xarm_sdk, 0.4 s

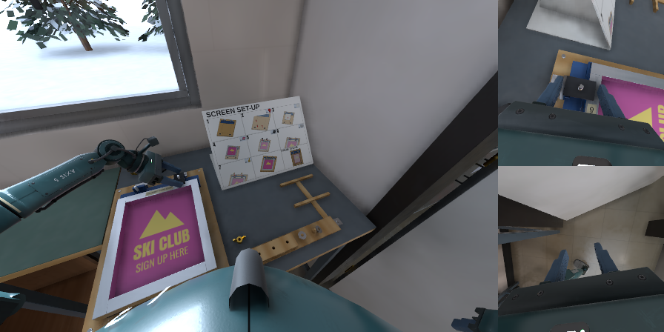R 120 -489 -9, 16 -19 -97, -77 -64 -1, 50. L 532 260 61, 25 -63 -74, -93 -37 0, 65. Base. Head 0 43. Camera 112 0 507, 73 0 -68, 0 -100 0
right.set_servo_cartesian([120.1, -489.4, -8.6, -179.5, -14.4, -50.5])
right.set_gripper_position(383)
left.set_servo_cartesian([531.7, 259.8, 60.7, -179.8, -42.4, -68.6])
left.set_gripper_position(504)
base.move(0.0, 0.0, 0.0)
head.move(0.0, 43.0)

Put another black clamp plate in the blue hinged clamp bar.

right.set_servo_cartesian([120.1, -489.3, -8.5, -179.5, -14.4, -50.5])
left.set_servo_cartesian([532.3, 260.7, 69.7, -179.8, -42.3, -68.7])
left.set_gripper_position(522)
base.move(-0.1, 0.0, 0.0)
